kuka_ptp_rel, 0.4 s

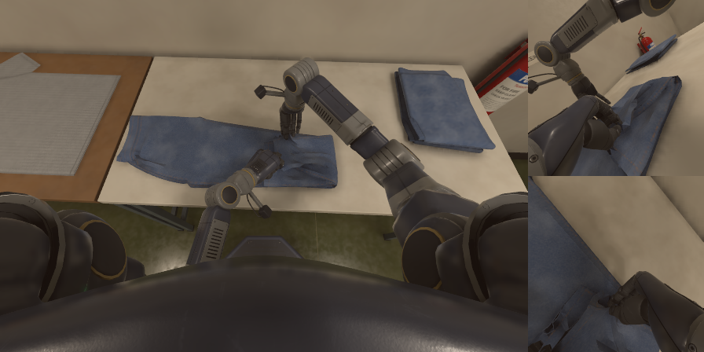R joints 17 53 -62 70 41 -92 37, 511 -76 873, -49 -3 -87, 87 5 -49, 0, tips 13 41 125, 21 51 126, 1 51 125, -13 47 122, -28 49 109. L joints 28 -26 -43 110 31 -38 -54, 382 -42 872, 36 -32 -88, -66 57 -48, 0, tips 15 -50 120, 21 -61 127, 3 -57 127, -13 -48 122, -28 -50 109. Torso joints 621. Base. Head 0 66. Camera 92 -1 1459, 41 0 -91, 0 -100 0

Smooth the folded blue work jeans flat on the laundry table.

R: PTP_REL {A1 -0.04, A2 -0.73, A3 -0.22, A4 0.69, A5 -0.44, A6 -0.12, A7 1.03}
R: GRIP(0.5)
L: PTP_REL {A1 -2.56, A2 -1.76, A3 3.21, A4 0.35, A5 3.31, A6 1.96, A7 -3.70}
